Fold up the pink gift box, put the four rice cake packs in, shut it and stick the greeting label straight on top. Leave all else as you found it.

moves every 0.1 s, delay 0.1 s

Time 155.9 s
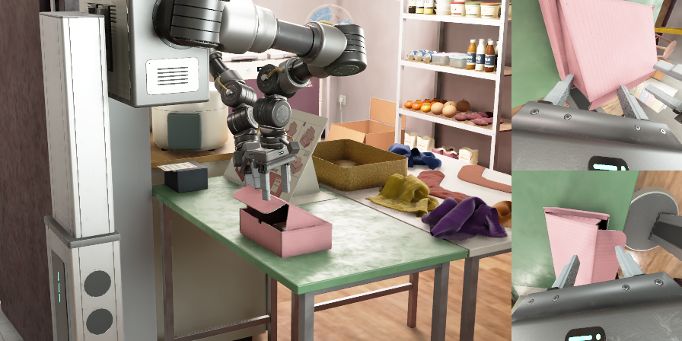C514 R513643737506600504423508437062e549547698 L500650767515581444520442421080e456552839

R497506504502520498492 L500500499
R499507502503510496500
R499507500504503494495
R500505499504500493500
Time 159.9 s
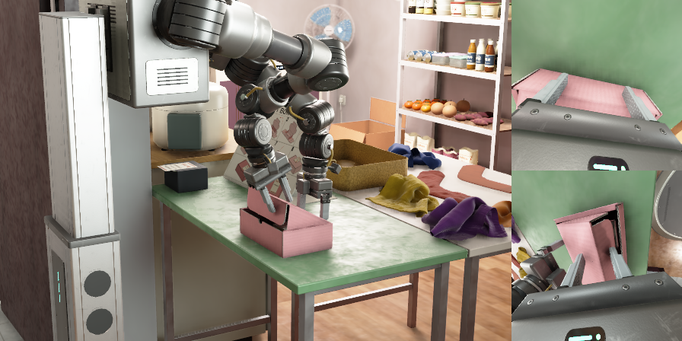C514 R516652741535592519419540456045e540556706 L539670766496600498548500412100e495563780

R500511500503500496506
R500511500502500496500e491509505
R499511500502500496506e491509505
R499510500502500497500e492508503
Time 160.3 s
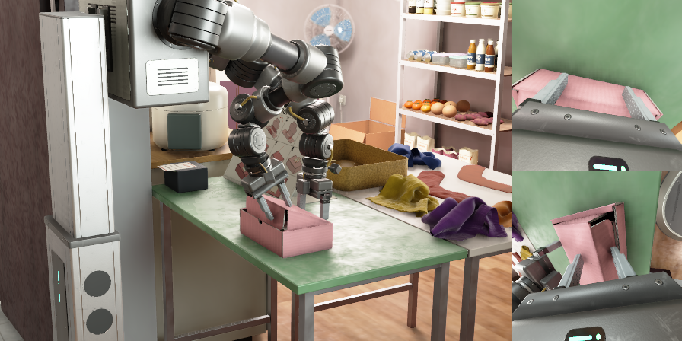C514 R516655741539590521421544457055e537559707 L539671766496600498548500412100e495563781

R499508500501500498500
hold
R500503500
hold
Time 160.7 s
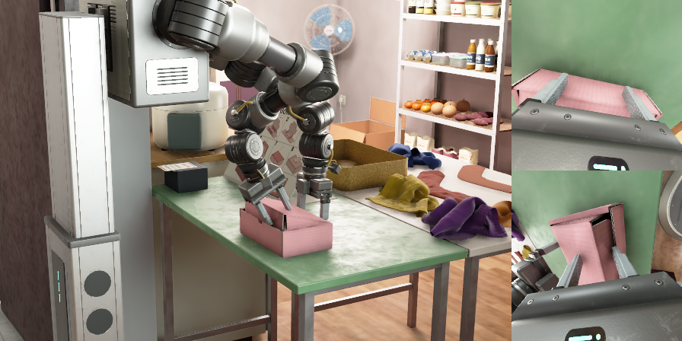C514 R516658741541588522423547458055e535562708 L539671766496600498548500412100e495563780

hold
R499502499499500502506
R497503498497500505515
R496504497495500508500
R495503497494500511507 L500500501
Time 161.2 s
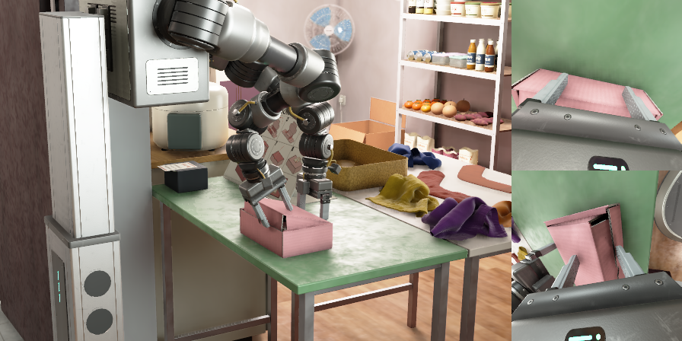C514 R515659740538591520421543457070e536562707 L539671766496600498548500412100e495563780

R493504496493500514500
R492505496492500516500 L499499502
R493504496490500518500 L499492506
R495503497490500519500 L498484512
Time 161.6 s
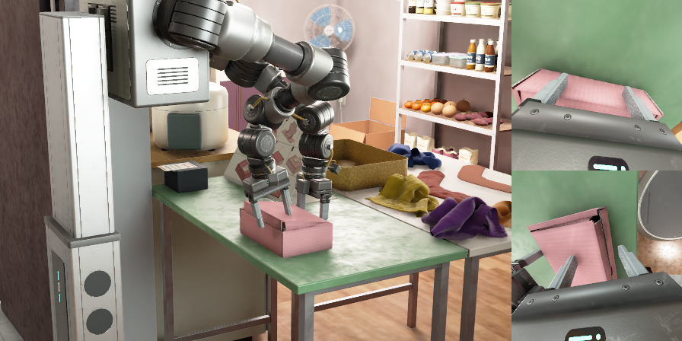C514 R512660739516598508414518453075e542560700 L538670767496600498548500412100e495562782

R497502499490500518500 L498475519
R498503499491500515500e503498497 L497470522
R498504500495500509500 L497472520
R499505500 L497479514
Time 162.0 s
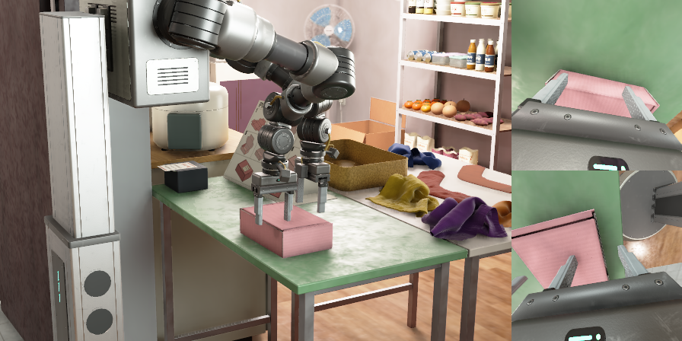C514 R511661739495600497412494452075e544559698 L537659775496600498548500412100e494553795

R499504500500500501500 L499488507
hold
hold
hold
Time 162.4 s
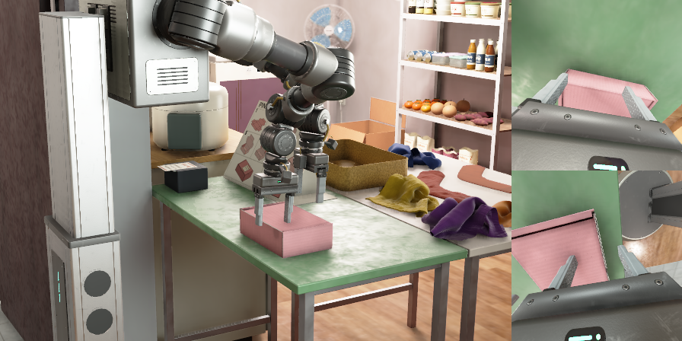C514 R511662739494600497412494452075e544560698 L537656776496600498548500412100e494550797

hold
hold
L499501501
hold
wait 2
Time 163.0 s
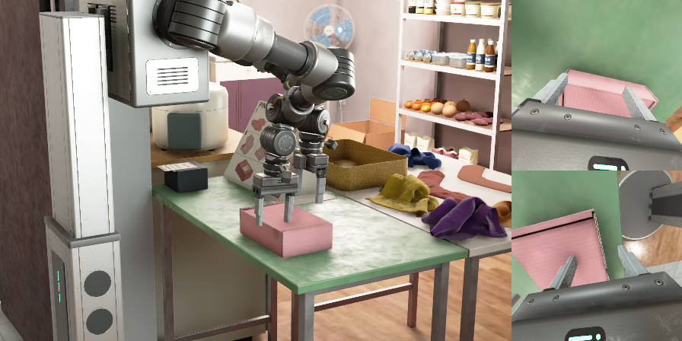C514 R511662739494600497412494452075e544560698 L537656777496600498548500412100e494551797

R499496500 L500498500
R499490500 L500495500
R500483500 L500493500
R500479499 L500492500
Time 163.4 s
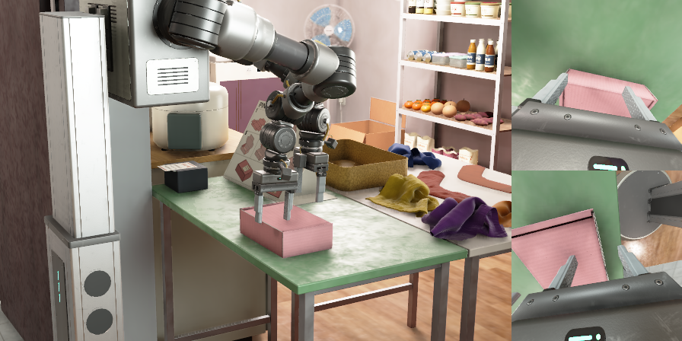C514 R511658739494600497412493452075e545557698 L537654777496600498548500412100e494549798

R499481499 L500493500
R500485500 L500494500
R500492500
hold
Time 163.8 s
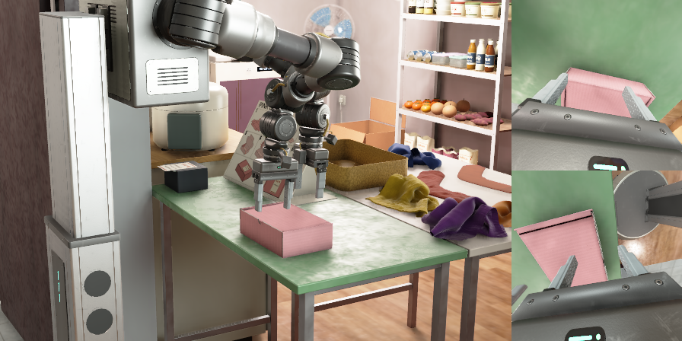C514 R511652739494600497412493452075e547553698 L537652777496600498548500412100e494548799

hold
hold
hold
L500499499
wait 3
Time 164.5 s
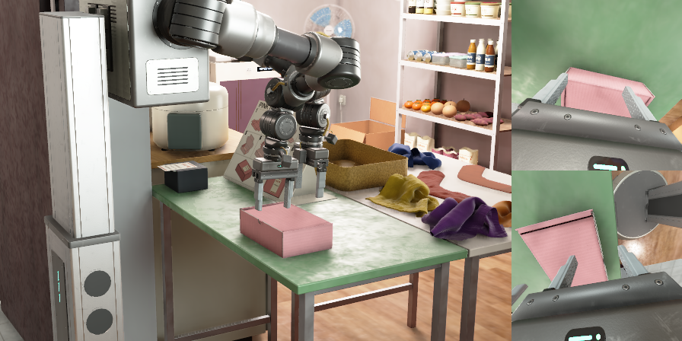C514 R511652738494600497412493452075e547553698 L537652777496600498548500412100e494548799

B496500504
B485500518
B470499535
R495498500 L495498500 B457498551
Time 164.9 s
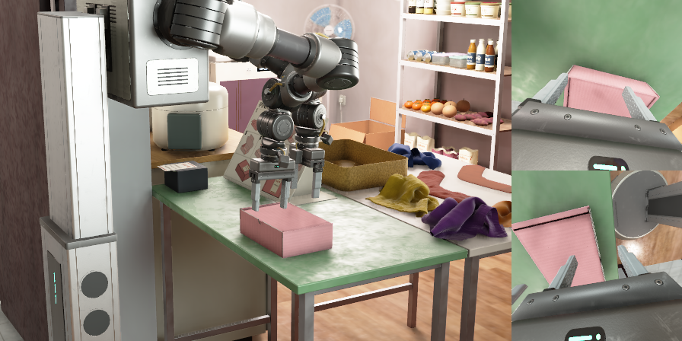C514 R507652740493600497414493449075e545553699 L532653779495600498551500414100e489548799

B449497559
L493496498 B446497561
B449498557
B458498547
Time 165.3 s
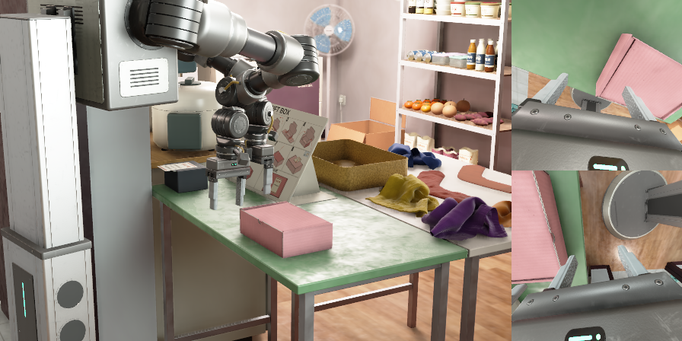C514 R474651741495600496426494433075e519553710 L490651784497600497567500426100e444548796

B472499533
B488500514
R504502502 L504503502
L504502501
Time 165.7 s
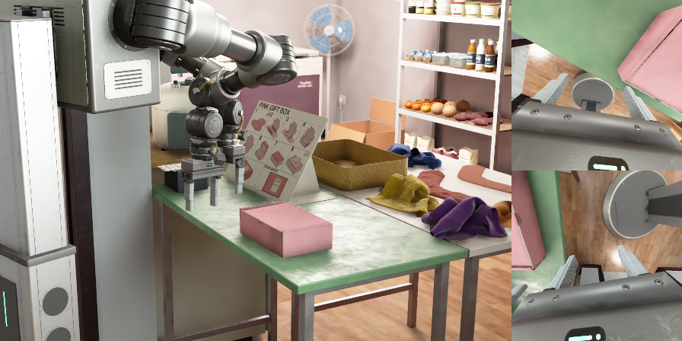C514 R466652740495600495430494429075e512553711 L479652784497600497571500430100e432548793

hold
hold
hold
hold
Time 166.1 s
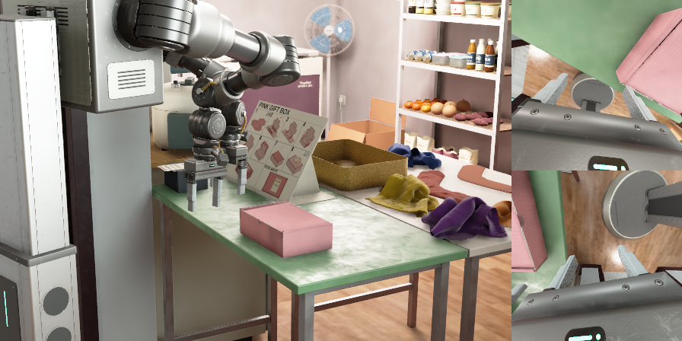C514 R466652740495600496430493429075e512553711 L480652784496600497571500430100e432548792

hold
hold
hold
hold
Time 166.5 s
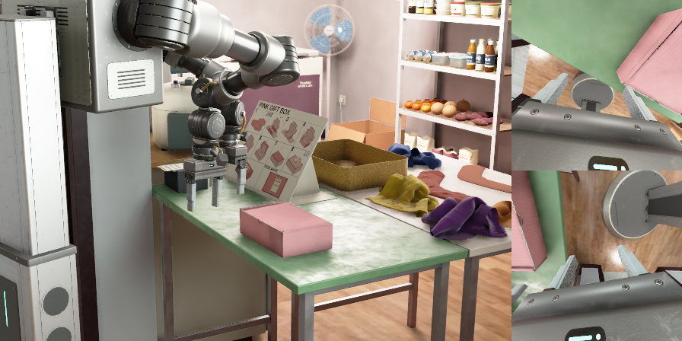C514 R466652740495600495430493429075e512553711 L480652784496600496571500430100e432548793

R505499498501497500500 L496499504501502499497
R514499496501493500494 L493499509502505498500
R526499492502488500500 L489499518503510497500
R535499489504482500487 L484499525505514497490
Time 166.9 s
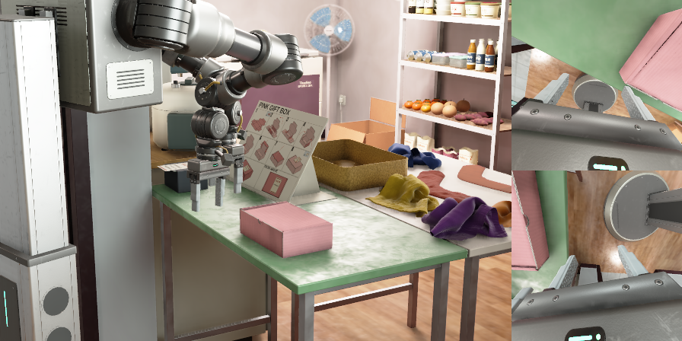C514 R470651739496600496435494424071e514553710 L478652786498600499568500426097e430547794

R546499486505477499500 L477499533508518496500
R553498484505474499492 L473498539509521495492
R559497482505471498500e536480463 L469497545511524496500e461494531
R561497482506469498492e534478460 L467497550513526496491e455497531
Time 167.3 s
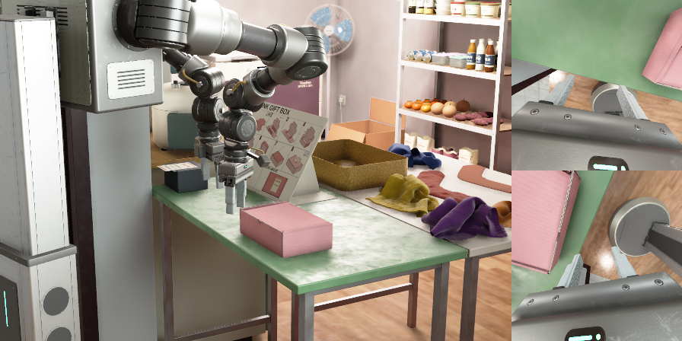C514 R493651732498600503470502405054e531546695 L467651804506599512541508409079e417542808

R564497481506468497500e532483454 L463497555515529497500e448499531
R563497481506468497493e529491449 L462497557516530498490e443501528
R562497481505469496500e524493451 L460497558518531500500e439504525
R556498483505472495495e518497455 L461496558519530501491e438504520
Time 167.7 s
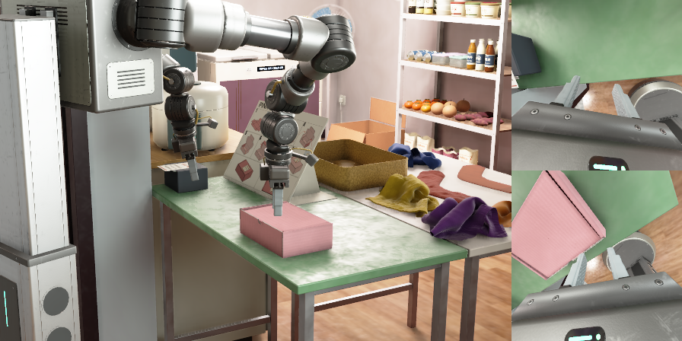C514 R517650725499600510510510401039e540541680 L453650824517595527506526404060e400542817

R550498485504475495500e513497462 L460497559520529502500e437505515
R542498488504479496500e509499469 L460497558520528503492e440505510
R529499492503485497500e506499479 L463497555520527505500e445506505
R519500494502490498500 L464497553520525506493e452505502
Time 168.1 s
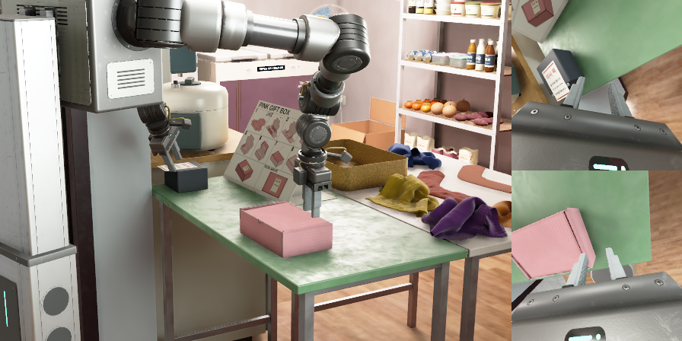C514 R538649719501599516544514411034e547540662 L435648851529584545463553424043e369544824

R509499497501495499500 L468497548519522505500e467501501
L471498543518519505496e476499500
L476498537516516505500
L481498529513513505500
